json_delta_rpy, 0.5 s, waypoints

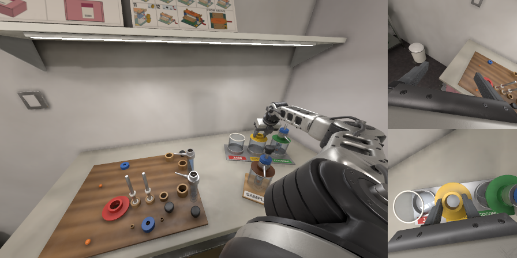R 248 -790 985, 27 -31 -91, -76 -65 0, 45. L 449 249 1168, 82 -17 -54, -20 -98 1, 110. Base. Head -48 29. Camera 100 -65 1370, 59 -65 -48, -74 -67 0

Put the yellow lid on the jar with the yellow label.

{"right": {"position": {"x": 0.5, "y": 0.9, "z": 7.6}, "grip": 0.32}, "left": {"position": {"x": 1.1, "y": -2.1, "z": 1.0}, "rotation": {"roll": 0.1, "pitch": 0.1, "yaw": 0.0}}, "base": {"forward": 0.1, "left": -0.1, "turn_left": 0.0}}
